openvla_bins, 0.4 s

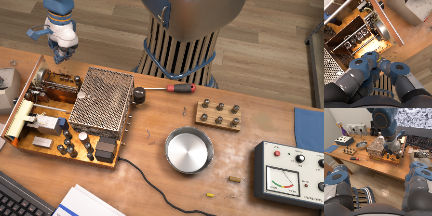R -264 -457 740, 23 97 -4, -97 23 -2, 115, tips 0 -72 116, 15 70 117, -15 70 117. L -301 -159 761, -26 65 71, -74 -61 29, 0, tips 0 8 115, 15 -6 119, -15 -4 118. Camera 787, 7 -45 -89

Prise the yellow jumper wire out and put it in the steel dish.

128 128 128 128 128 128 255 128 128 128 128 128 128 128 128 128 131 126 124 129 127 129 0 128 128 128 128 128 128 128 128 128
